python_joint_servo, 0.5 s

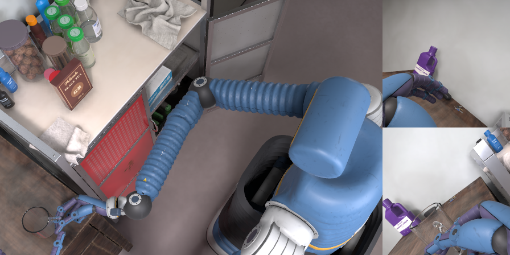R joints 76 -10 -85 97 -15 -64 164, 571 536 929, 21 98 -6, 98 -21 1, 0, tips 26 35 144, 17 41 135, 5 48 141, -9 29 61. L joints 23 53 49 133 61 -90 89, 508 586 1169, 78 -52 -34, -57 -82 -3, 116, tips 15 27 139, 23 -111 142, 6 -111 142, -11 -111 137. Torso joints 222. Camera 150 465 2085, 24 -33 -91, -81 -59 0
right.servo_j([1.322, -0.172, -1.491, 1.697, -0.255, -1.118, 2.869])
right.gripper.move(0.000)
right.move_thumb(0.026, 0.035, 0.144)
right.move_index(0.017, 0.041, 0.135)
right.move_middle(0.005, 0.048, 0.141)
right.move_ring(-0.009, 0.029, 0.061)
left.servo_j([0.405, 0.918, 0.857, 2.318, 1.073, -1.568, 1.552])
left.gripper.move(0.116)
left.move_thumb(0.015, 0.027, 0.139)
left.move_index(0.023, -0.111, 0.142)
left.move_middle(0.006, -0.111, 0.142)
left.move_ring(-0.011, -0.111, 0.137)
torso.move(0.222)

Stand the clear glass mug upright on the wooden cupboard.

right.servo_j([1.319, -0.170, -1.490, 1.695, -0.256, -1.112, 2.873])
right.gripper.move(0.037)
right.move_thumb(0.043, 0.002, 0.142)
right.move_index(0.017, 0.059, 0.143)
right.move_middle(0.005, 0.056, 0.142)
left.servo_j([0.406, 0.920, 0.857, 2.319, 1.074, -1.569, 1.553])
